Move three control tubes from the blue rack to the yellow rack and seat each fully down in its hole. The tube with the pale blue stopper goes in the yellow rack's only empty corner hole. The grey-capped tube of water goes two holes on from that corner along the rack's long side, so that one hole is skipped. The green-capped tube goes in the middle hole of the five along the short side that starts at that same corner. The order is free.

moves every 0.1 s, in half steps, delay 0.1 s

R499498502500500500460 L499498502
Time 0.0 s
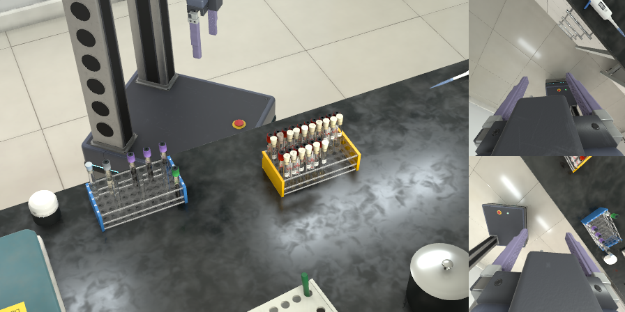C546 R477758588500600500464500407080e468695612 L639758706500600500464500407080e616695715

R496498494498504499460
R487498484497508497460
R477498468493516495500 L500498500
R464498456492522492460
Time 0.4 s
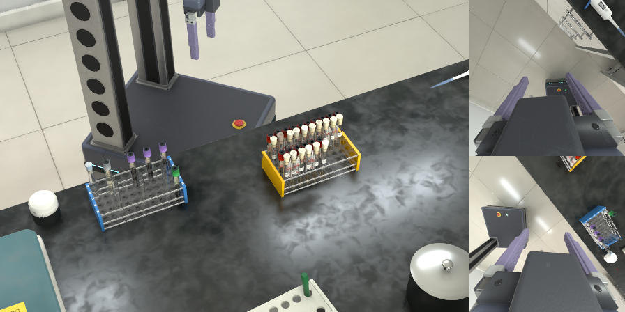C546 R474758585502600498459499409066e465695610 L639758706500600500464500407080e616695715

R457496444491528492460
R450496435489532491468
R447494431487534490500
R443492430487532490500
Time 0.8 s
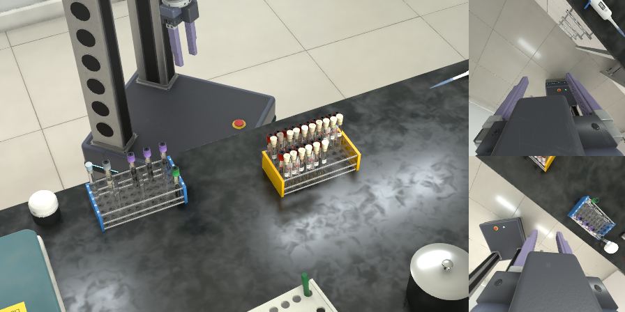C546 R464757572507599489439496421030e454695603 L639758705500600500464500407080e616695715

R441492429487532490500
R438490427487534490500
R437490429487534490500
R435488428487534490500
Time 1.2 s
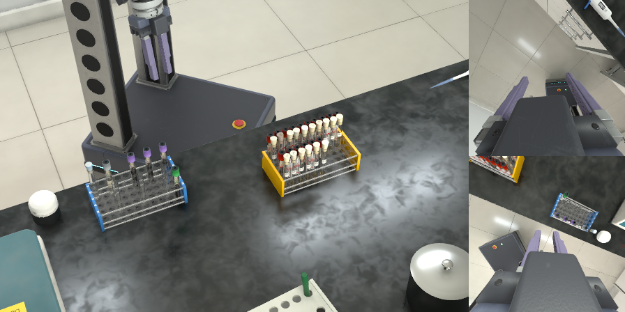C546 R451756557511597478422495438025e442695596 L639758705500600500464500407080e616695715

R433488428487534490500
R431486429487534490500
R429486428487534490500
R428486430487532490500
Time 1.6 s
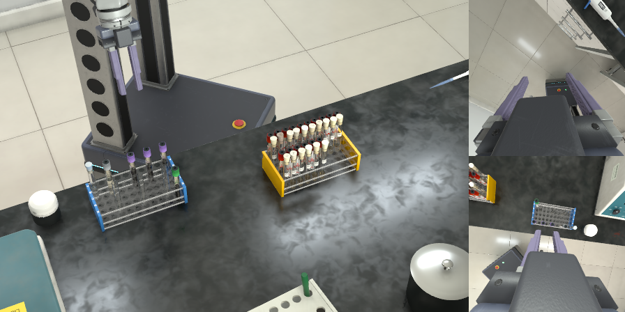C546 R436754542511593466408497460025e430695588 L639758705500600500464500407080e616695715

R433486438489528491500
R444488452491524492500
R462490466493518495500
R478492480496510498500
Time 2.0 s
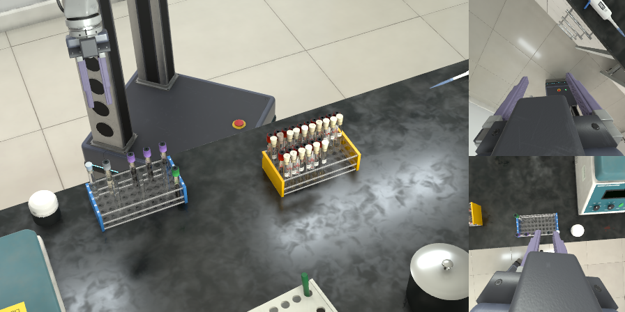C546 R424752531510590458403500477025e421695582 L639757705500600500464500407080e616695715

R488496493498504499500
hold
R499496502
hold
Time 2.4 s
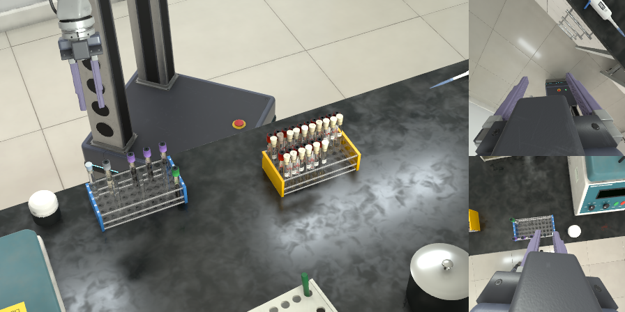C546 R422751530510590457402500479025e420695581 L639758705500600500464500407080e616695715

hold
R502502501 L501502503
R502512501e502514501 L501512503e500514500
R499526502e502528501 L499528502e500528500
R499540502e502540501 L499542502e500540500
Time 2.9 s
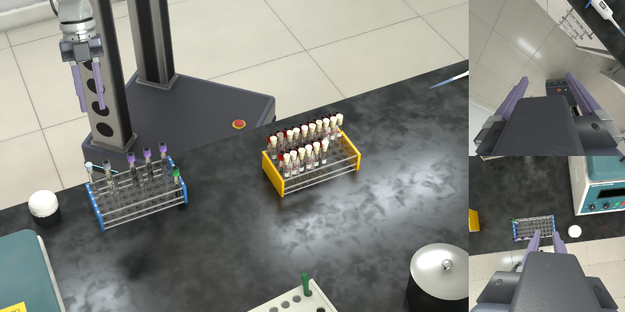C546 R422754530510590458402500479025e420698581 L639760706500600500464500407080e616698715

R499550502e502546496 L500552500e500546500
R501556503e503546493 L502558501e500546500
R501556503e502546494 L500558500e500546500
R500552500e502544496 L499558502e500544500
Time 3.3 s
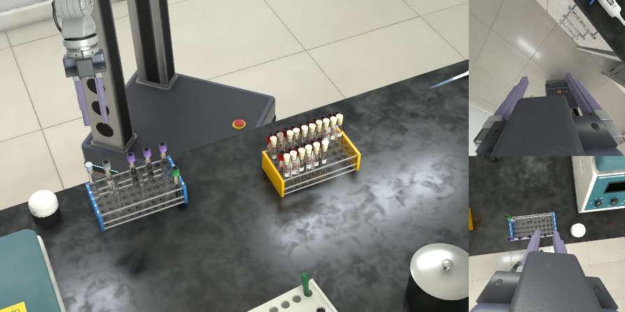C546 R422765530509591459402500478025e420708580 L639771705500600500464500407080e616708715

R500552500e501544498 L499558502e500544500
R499550502e502544501 L501556503e500544500
R501552503e502546501 L501558503e500546500
R501552503e502544501 L501556503e500544500
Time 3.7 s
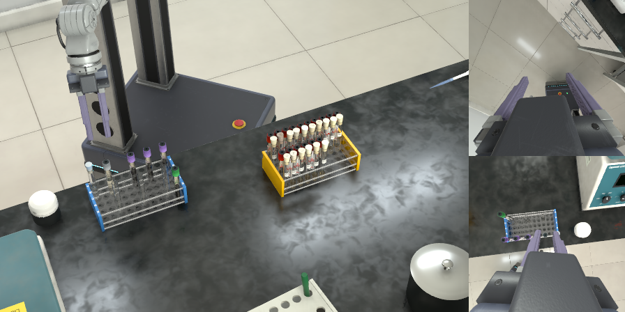C546 R422775530509591459402500479025e420718580 L639780706500600500464500407080e616718715

R500552500e501544498 L499558502e500544500
R500548500e501546503 L500554500e500546500
R499536502e501544509 L500542500e500544500
R499520502e501528509 L500526500e500528500
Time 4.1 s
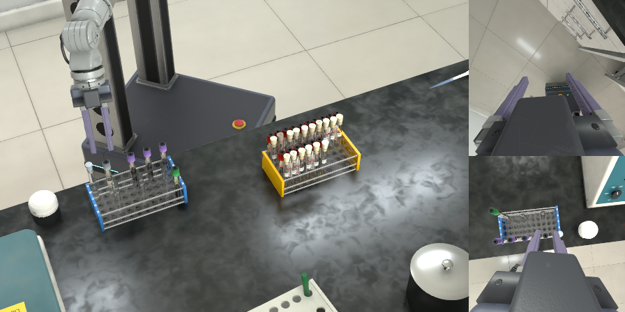C546 R422784530509590458402500479025e420728581 L639790705500600500464500407080e616728715

hold
hold
R501496503
hold
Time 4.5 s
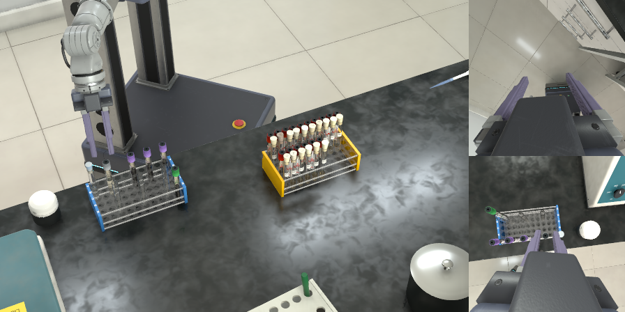C546 R422785530510590457402500479025e420729581 L639791705500600500464500407080e616729715

hold
R501498503
R503498503499500502500
hold
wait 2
